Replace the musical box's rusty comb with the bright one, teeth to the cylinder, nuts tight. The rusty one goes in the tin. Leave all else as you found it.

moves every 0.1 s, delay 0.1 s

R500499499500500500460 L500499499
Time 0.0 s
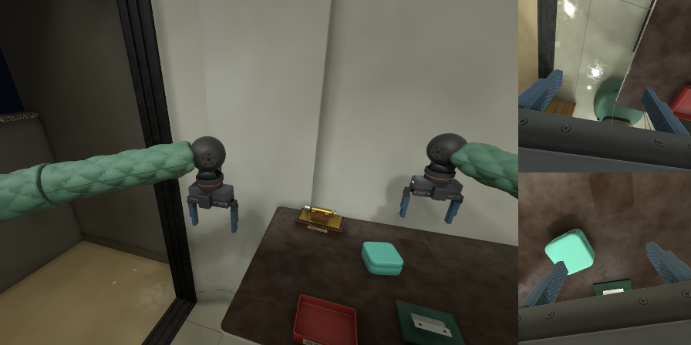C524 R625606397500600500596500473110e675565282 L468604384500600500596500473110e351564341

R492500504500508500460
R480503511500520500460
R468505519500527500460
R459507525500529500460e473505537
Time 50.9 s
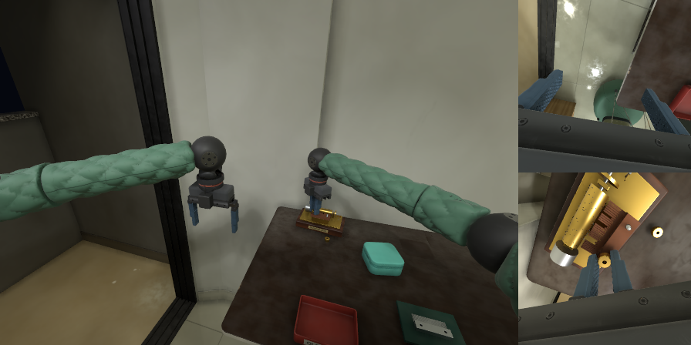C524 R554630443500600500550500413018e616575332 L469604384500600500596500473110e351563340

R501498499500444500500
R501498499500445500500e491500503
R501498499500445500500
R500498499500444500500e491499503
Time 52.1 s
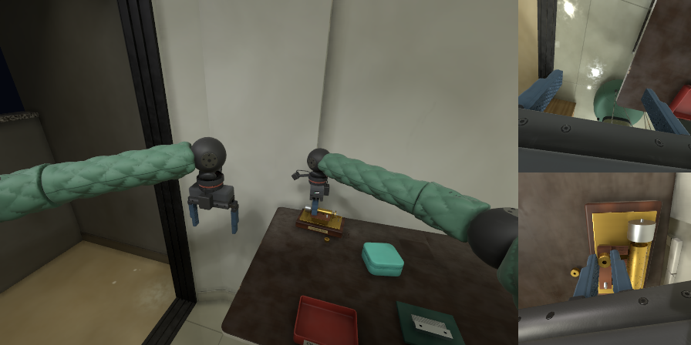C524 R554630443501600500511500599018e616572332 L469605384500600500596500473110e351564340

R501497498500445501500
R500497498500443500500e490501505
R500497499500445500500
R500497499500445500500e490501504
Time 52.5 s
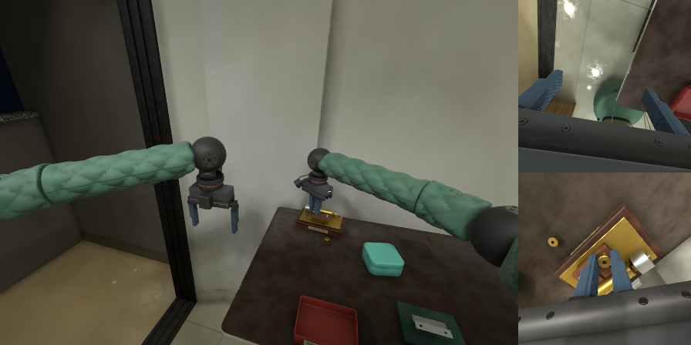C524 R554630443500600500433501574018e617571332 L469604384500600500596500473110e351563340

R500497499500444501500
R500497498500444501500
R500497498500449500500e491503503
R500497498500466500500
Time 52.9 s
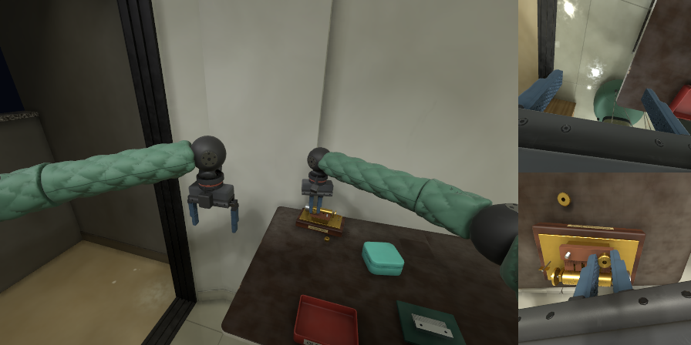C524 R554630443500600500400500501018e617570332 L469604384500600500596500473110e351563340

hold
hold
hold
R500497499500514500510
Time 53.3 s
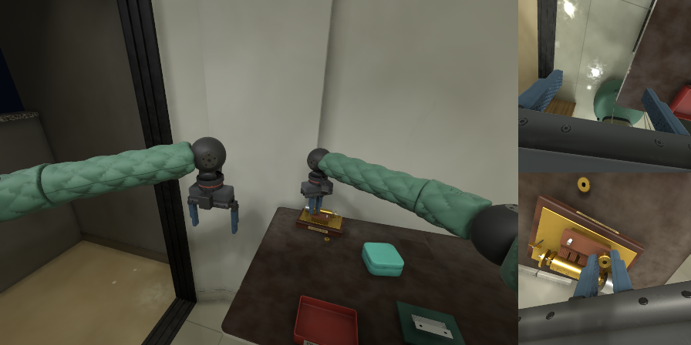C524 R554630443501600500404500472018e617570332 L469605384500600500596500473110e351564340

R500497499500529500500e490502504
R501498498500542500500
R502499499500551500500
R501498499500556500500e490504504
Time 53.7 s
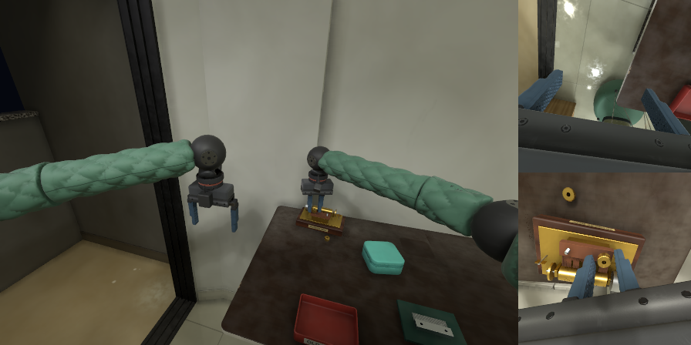C524 R554628443501600500400501508028e617568333 L469603384500600500596500473110e352563341

R501499498500557500500
R500498498501556500500
R500499499500556500500e490508503
R500498499500556500500
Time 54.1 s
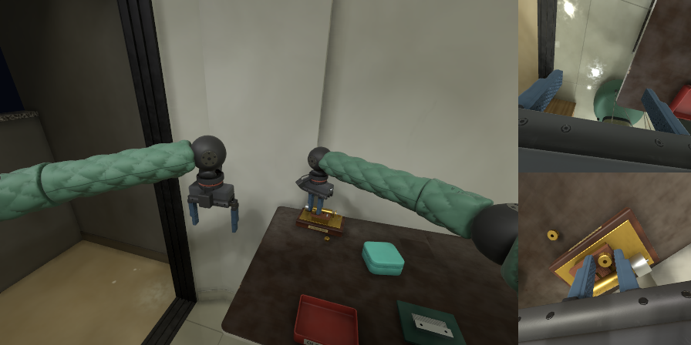C524 R554629443500600500439500580028e617570332 L469604384500600500596500473110e352563340

R500498499500556500500e490504504
R501500498500556500500
R501498499500557500500e491505503
R501498499500556500500
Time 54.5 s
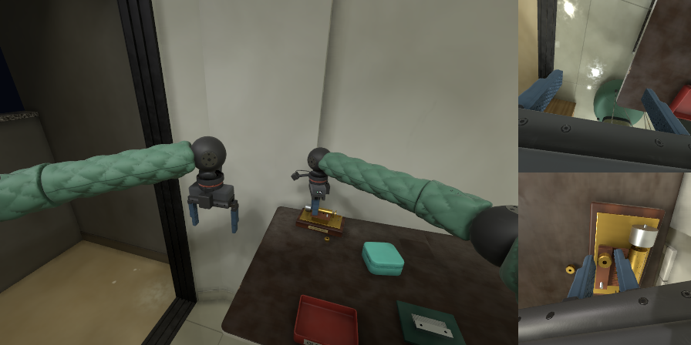C524 R554629443500600500519500598028e617571332 L469604384500600500596500473110e352563340

R501498499500556500500e490505504
R500499498500557500500
R500498499500556500500e489505505
R500498499500555500500
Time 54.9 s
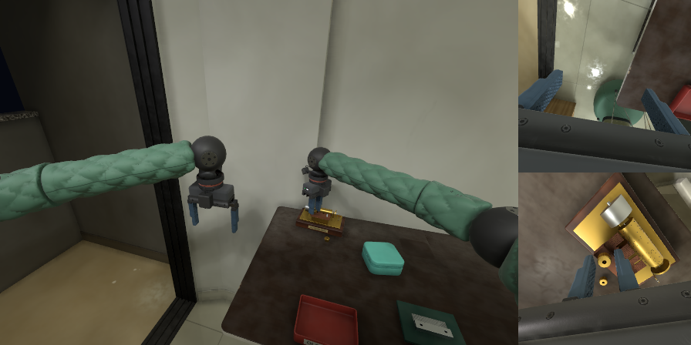C524 R554629443500600500586500551028e617572332 L469604384500600500596500473110e351563340

R501498498500556500500e491506503
R501499498500556501500
R501498499500555501500e490505505
R500499499500555500500
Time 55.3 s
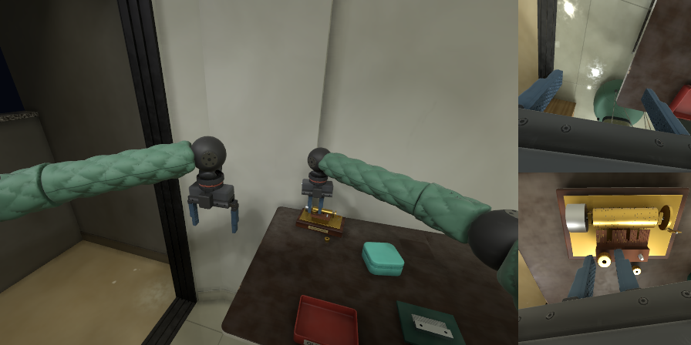C524 R554630443500600500596500471028e617574332 L469604384500600500596500473110e352564340

R500498499500557499500
R500498498500555500500e491507503
R501498498500556500500
R501498499500556500500e490504504
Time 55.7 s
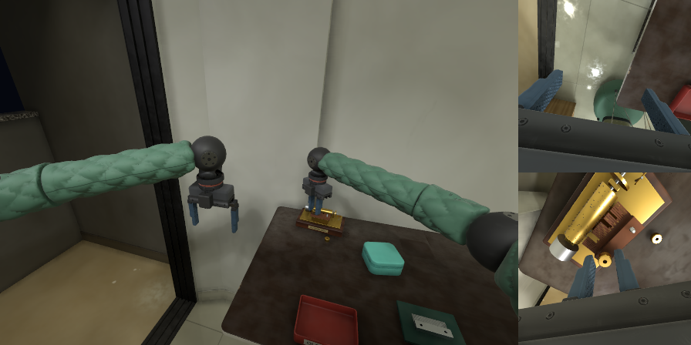C524 R554630443500600500543500410028e616575332 L469604384500600500596500473110e352563340

R500499499500556500500
R501498499501556500500
R501499498500552500500e492506502
R501498498500533500500
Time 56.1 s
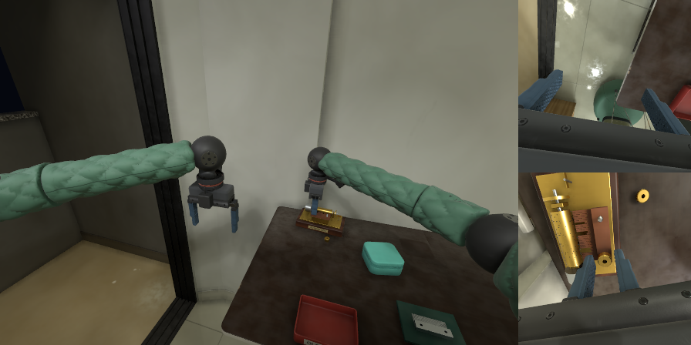C524 R554629443500600500462500408028e616576332 L469604384500600500596500473110e352563340

R500497499500512500500
hold
hold
R501498499501486500473
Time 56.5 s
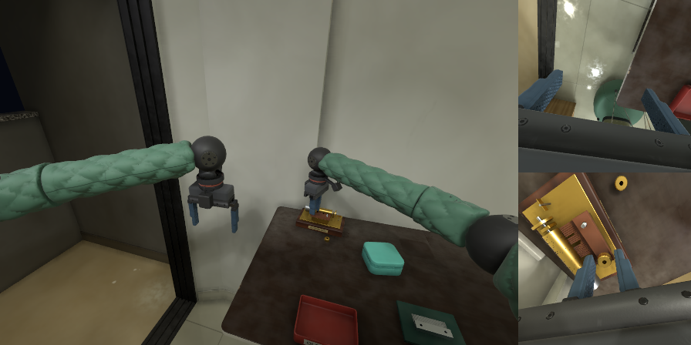C524 R554630443500600500436500423028e616576332 L469604384500600500596500473110e351563340

R501498499501471500500
R501498498500458500500e491500504
R500498498500450500500
R500498498500445500500e491499504
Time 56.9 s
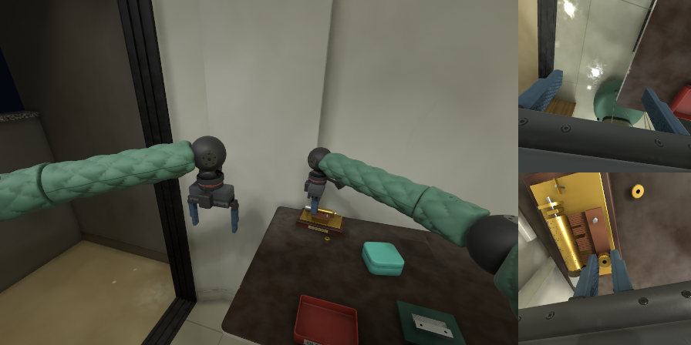C524 R554630443500600500469500405018e617576332 L469604384500600500596500473110e351563340

R500498499500444500500
R501498499500444500500e491500503
R501498499500444500500
R501498499500444500500e491501503
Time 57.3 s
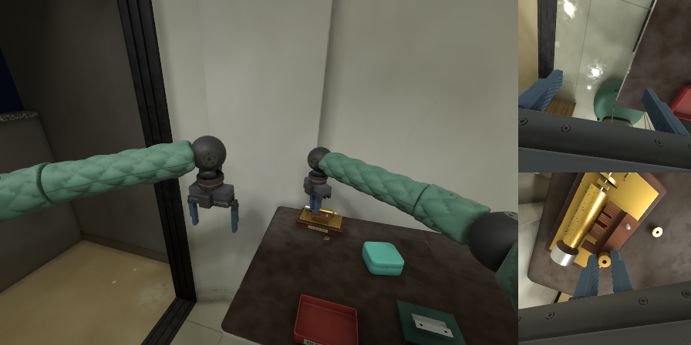C524 R554629443500600500549500413018e617574332 L469604384500600500596500473110e351563340

R500498499500444500500
R500498499500444500500e491498503
R500498499500443500500
R501498499500445500500
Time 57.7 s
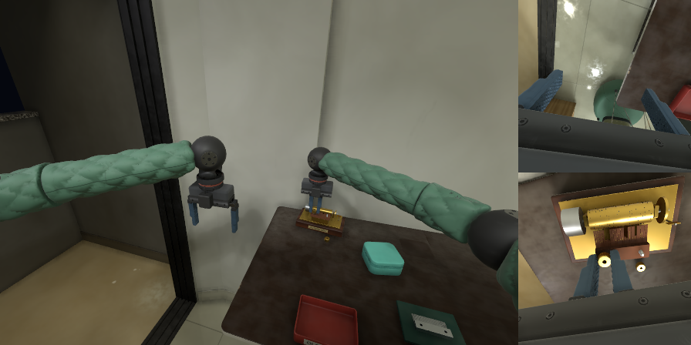C524 R554629443500600500598500479018e617573332 L469604384500600500596500473110e351563340

R500498499500444501500e491502503
R500499499500443500500
R500499499501444500500
R500499499500444501500e491501504
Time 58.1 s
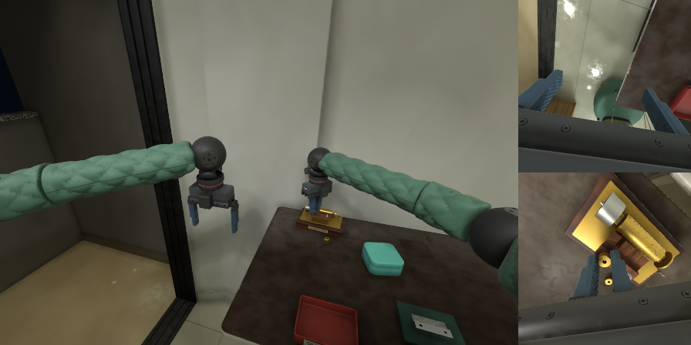C524 R554630443500600500581500558018e616572332 L469604384500600500596500473110e351564340

R500499498500444500500
R500499498500445500500
R500499499500445500500e490502504
R500499498500444501500
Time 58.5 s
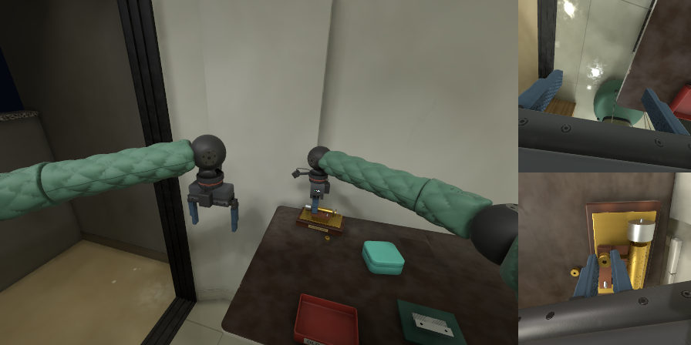C524 R554629443500600500511500599018e617570332 L469603384500600500596500473110e352563340

R500499498500445501500
R500499498500444500500e490502505
R500499498500444500500
R500499498500443500500
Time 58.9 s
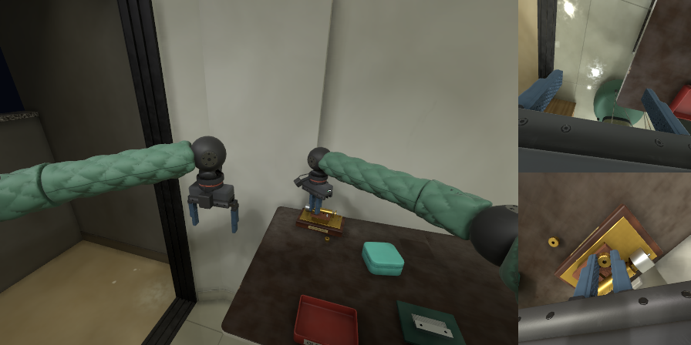C524 R554629443500600500434500575018e617570332 L469604384500600500596500473110e351563340

R500499498500445500500e490502505
R500499498500444500500
R500499498500448500500
R500499498500468500500
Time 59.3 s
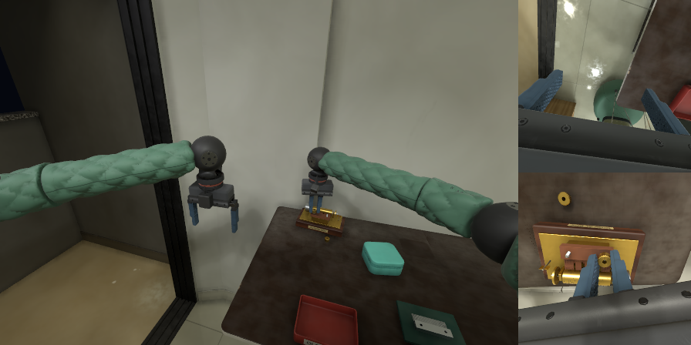C524 R554629443500600500400500500018e617570332 L469604384500600500596500473110e351563340

R500499498500488500500
hold
hold
R500499498500514500510e491502503
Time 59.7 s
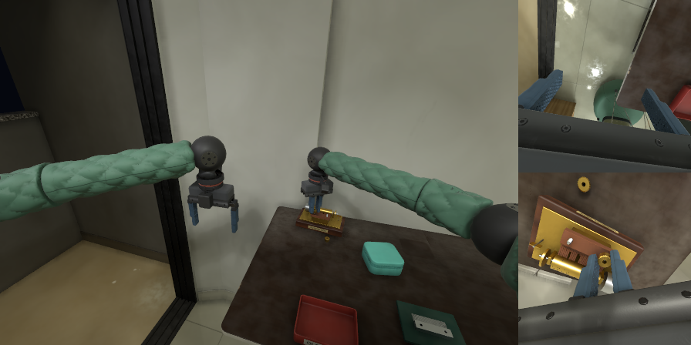C524 R554629443500600500404500472018e617570332 L469604384500600500596500473110e351563340

R500499498500529500500
R500499498500542500500
R501499499500552500500e490506504
R501498499500556500500
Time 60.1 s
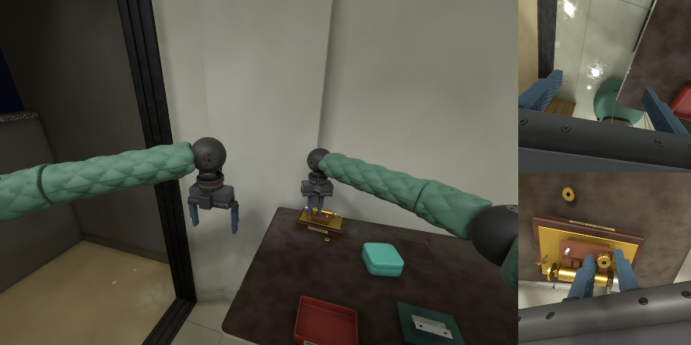C524 R554630443500600500400500509028e617571332 L469605384500600500596500473110e351564340

R501498499500555500500e490505504
R501498498500555500500
R501498498500557500500e490504505
R500499499500556500500
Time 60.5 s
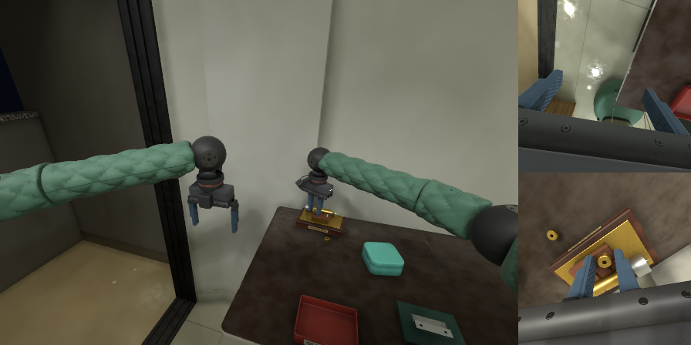C524 R554630443500600500440500580028e617571332 L469604384500600500596500473110e351563340

R500498499500556500500e489504505
R500498499500555500500 L501498499
R501498499500556500500
R501499498500556500500e491507503
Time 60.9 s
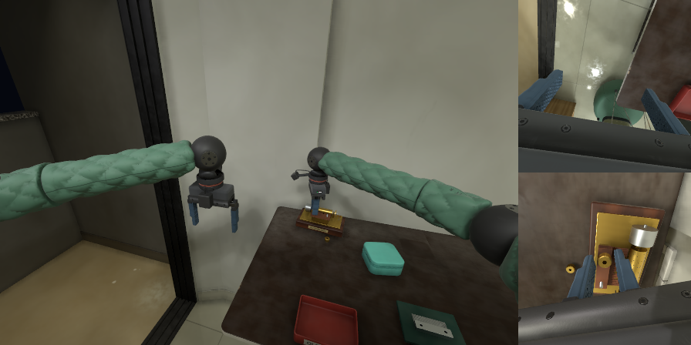C524 R554630443500600500518500598028e617571332 L469604384500600500596500473110e352563340

R501498499500555500500
R501498499501556500500e491503505
R500499498500555500500
R501497499500555500500
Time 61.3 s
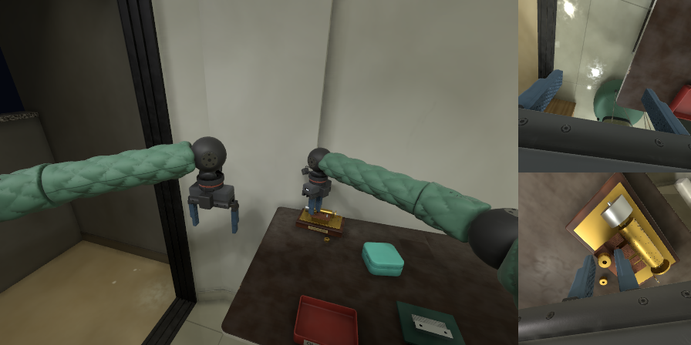C524 R554630443500600500586500552028e617572332 L469604384500600500596500473110e352564340

R500498499500557500500e490507503
R500499498500556500500
R500498498500555500500e491504503
R501499499500556500500
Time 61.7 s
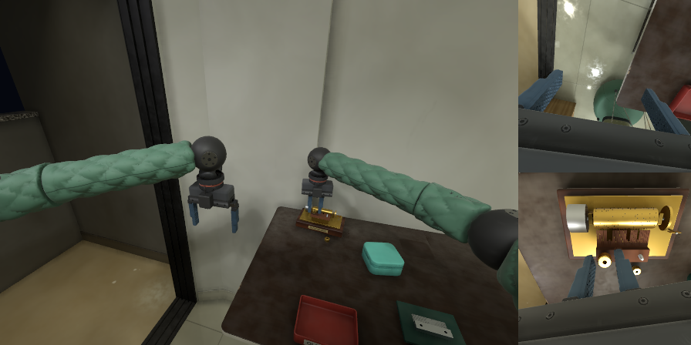C524 R554630443500600500596500471028e617574332 L469604384500600500596500473110e352564340

R501498499500555500500
R500499498500555500500e491506503
R501499498500556500500
R501497499500555500500
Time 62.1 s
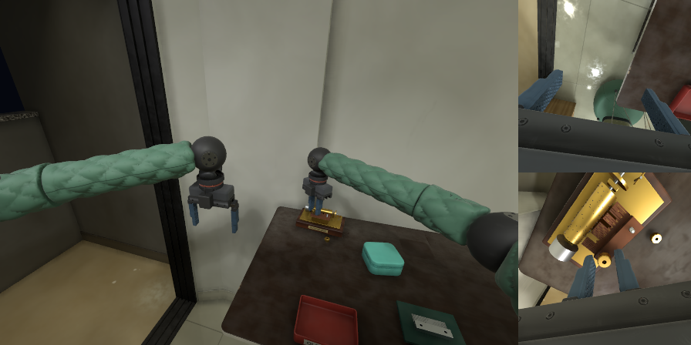C524 R554630443500600500542500409028e616575332 L469604384500600500596500473110e352564340

R500498499500555500500e490507503
R500499499501557500500
R501498499501551500500e491503505
R501499498500532500500
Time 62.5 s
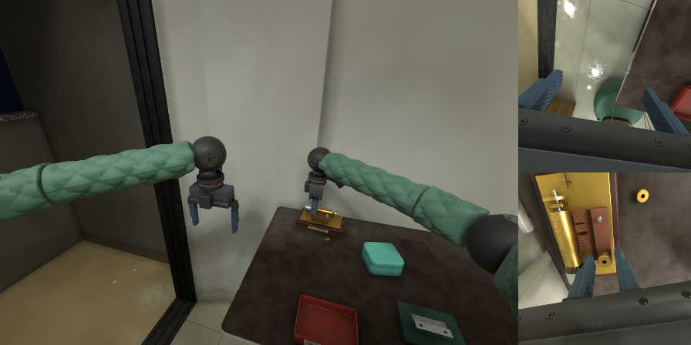C524 R554630443500600500461500408028e616576332 L469604384500600500596500473110e352564340

R500497499500512500500
hold
hold
R501498498500486500473
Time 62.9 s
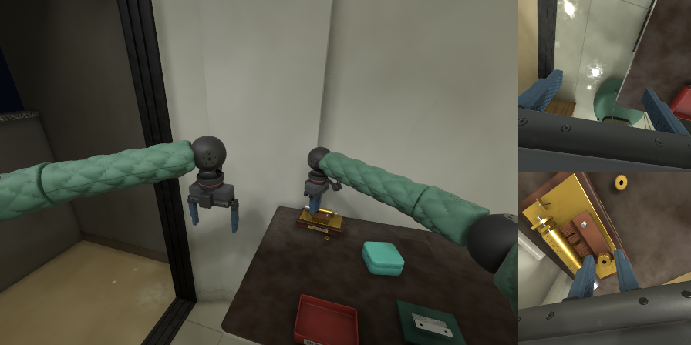C524 R554629443500600500436500423028e616576332 L469604384500600500596500473110e352563340

R501498498500472500500
R501498499500460500500
R500498499500450500500e491499503
R500498499500446500500
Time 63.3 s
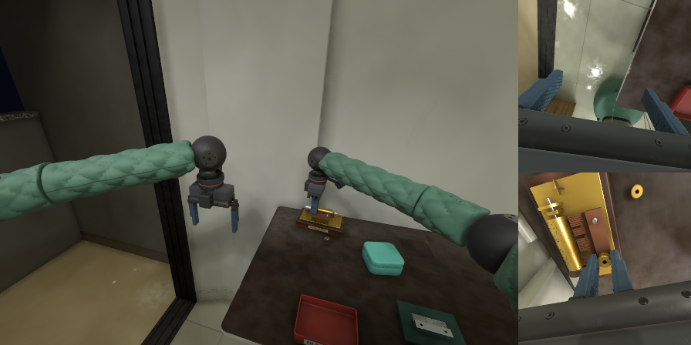C524 R554629443500600500468500405017e616576332 L469604384500600500596500473110e352563340

R500498499500446500500e491500503
R500498499500447501500
R500497499500446500500e491500503
R500497498500446500500
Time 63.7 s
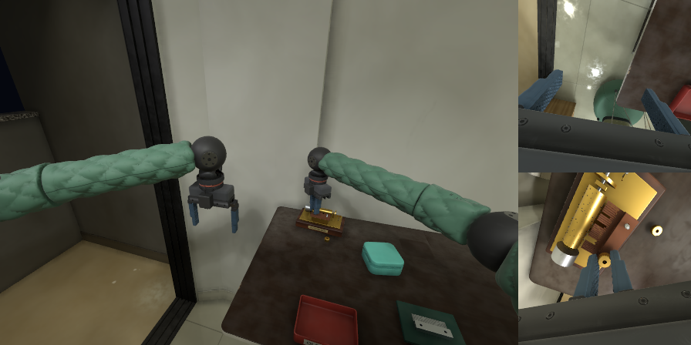C524 R554629443500600500546500411017e616574332 L469604384500600500596500473110e351563340

R500497498500445500500e491499504
R500497498500446500500
R500497498500446500500e490500505
R500497498500445500500
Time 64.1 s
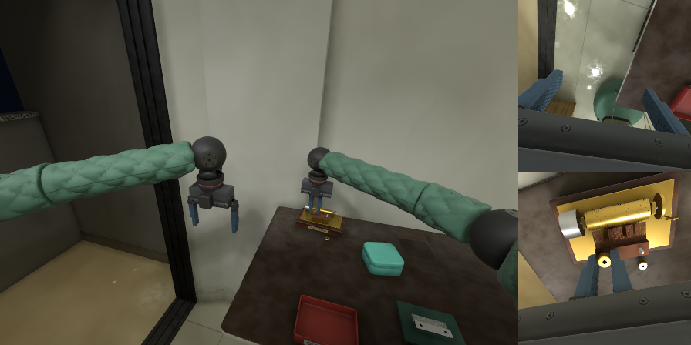C524 R554629443500600500596500472017e617573332 L469604384500600500596500473110e351564340

R500496498500446500500e490499505
R500496498500447500500e490498505
R500496498500447500500e491501503
R501496498500446500500e490501505
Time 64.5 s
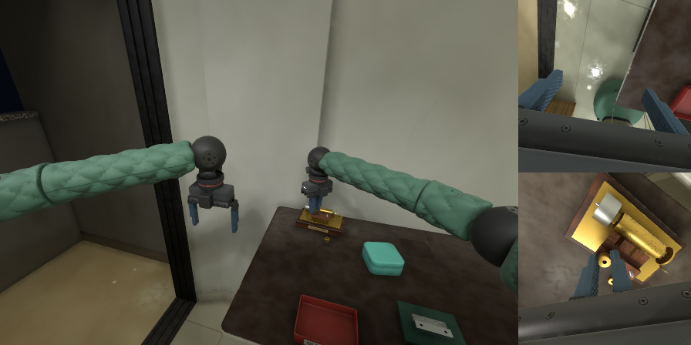C524 R554629443500600500586500551017e617571332 L469604384500600500596500473110e351563340

R501496498500445500500e489502506
R501496498500446500500e489503506
R500495499500446500500e489501505
R501495499500447500500e489500505
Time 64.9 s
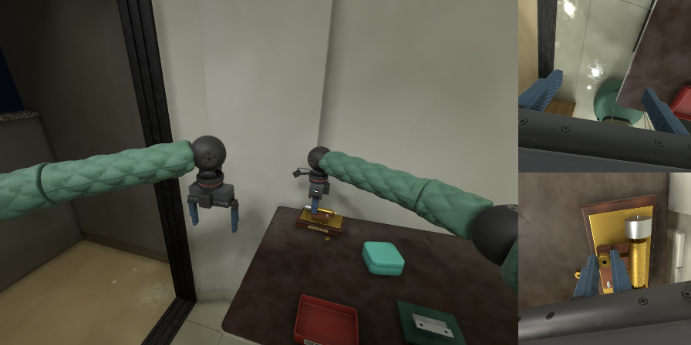C524 R554629443500600500522500598017e617570332 L469604384500600500596500473110e352563340

R501498499500450500500e489503505
R501499499500468500500
hold
hold
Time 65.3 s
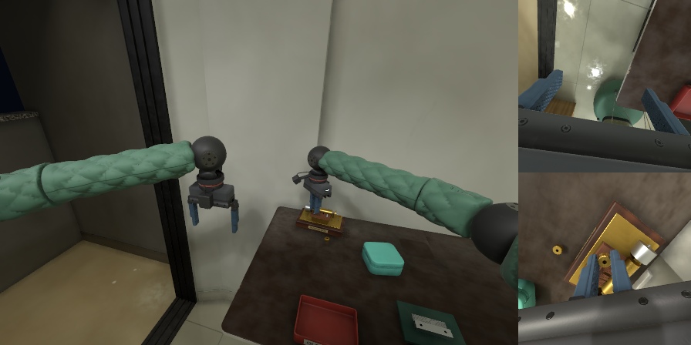C524 R554628443500600500456501590017e617570333 L469604384500600500596500473110e352563341

hold
R500492498500504500500
R499486496500511500500
R495487491501526500500
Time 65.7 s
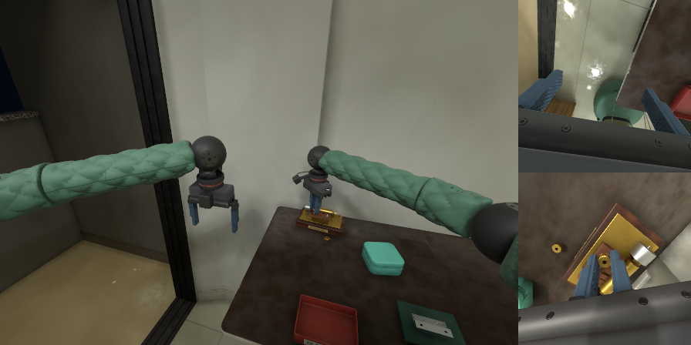C524 R554627443500600499457501590017e617569332 L469604384500600500596500473110e352563340

R490492486500540500500e497501501
R487496482500546501500e499503500
R484497479500547501500e499506501
R485502479500547500500e499508500
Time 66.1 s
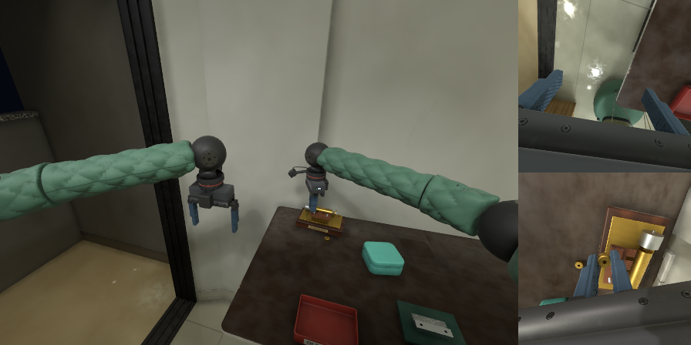C524 R550624438500600500509500600017e619569331 L469604384500600500596500473110e352564340

R488508483499549500500e496513501
R491513488499551501500e495516501
R495522491500552500500e494518502
R498530495500551500500e492521503
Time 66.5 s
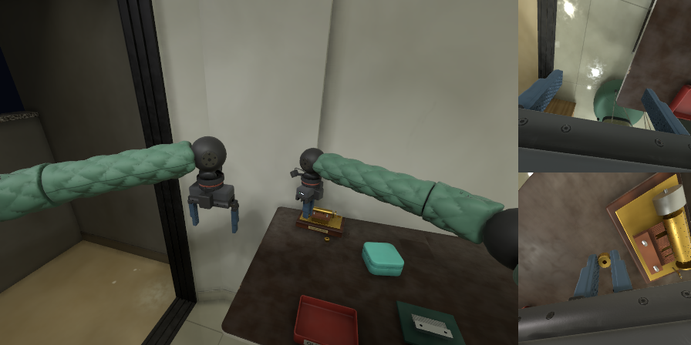C524 R544628431500600500573500569017e622572330 L469604384500600500596500473110e352564341

R500532498500551500500e491524502
R500527499500551500500e490522502
R500521498500550500500e491518502
R500514498501539500500
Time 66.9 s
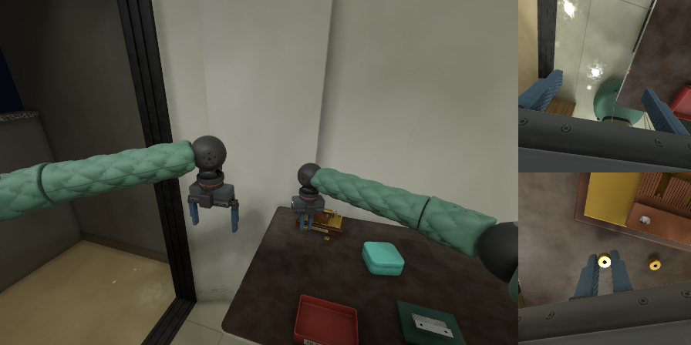C524 R544641430500600499600500499017e621579330 L469604384500600500596500473110e352563340

R500509499501523500500
R501503499500509500500
hold
hold
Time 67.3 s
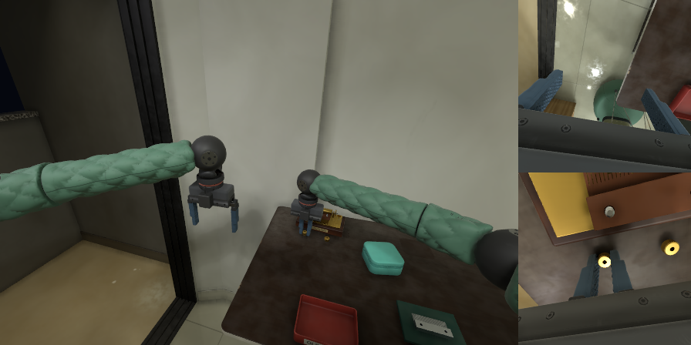C524 R544646430500600500592500460017e621582329 L469604384500600500596500473110e352563341

R500498499500500500540
R500497499500500500540
R500497499500500500540
R501494499501500500540
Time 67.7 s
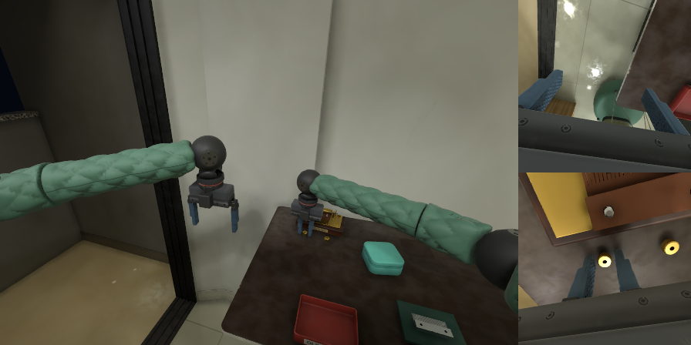C524 R544646430500600500592500460039e620582329 L469604384500600500596500473110e352563341

R501484499501500500539
R501472499
R501463499
R502459500e494482505
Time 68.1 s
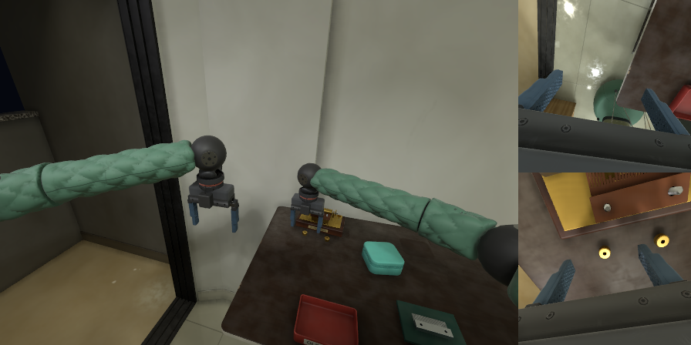C524 R544638430500600500592500460088e621580329 L469604384500600500596500473110e352563341

R507465503
R515474508
R525487513
R531493518
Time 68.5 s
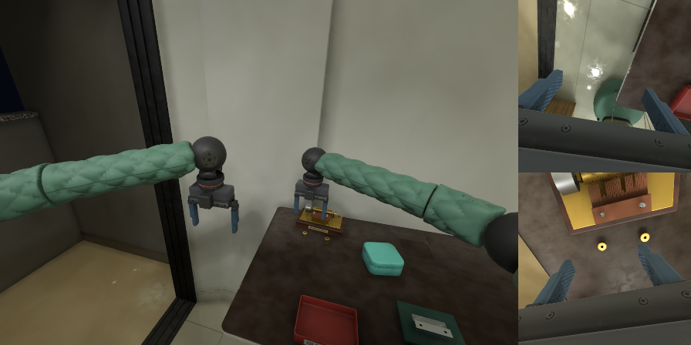C524 R548625433500600500592500460088e622573330 L469604384500600500596500473110e352564341

R530497518
R524498514
R514498507500500500500
hold
